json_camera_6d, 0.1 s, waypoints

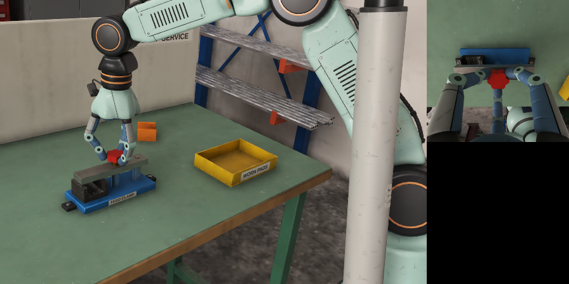R -206 24 958, -10 91 41, 96 -1 26, 33, tips 0 -24 147, 21 12 147, -22 13 147. Base. Camera 536, 11 -90 -42
{"arm": {"position": [-0.206, 0.024, 0.958], "rotation": [-0.242, -0.423, 0.873, 0.965, -0.010, 0.262], "gripper": 0.033, "thumb": [0.000, -0.024, 0.147], "index": [0.021, 0.012, 0.147], "middle": [-0.022, 0.013, 0.147]}, "base": [0.000, 0.000, 0.000]}

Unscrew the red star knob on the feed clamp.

{"arm": {"position": [-0.206, 0.024, 0.959], "rotation": [-0.242, -0.423, 0.873, 0.965, -0.010, 0.262], "gripper": 0.014, "thumb": [0.000, -0.007, 0.138], "index": [-0.002, -0.001, 0.133], "middle": [0.003, -0.002, 0.133]}, "base": [0.000, 0.000, 0.000]}
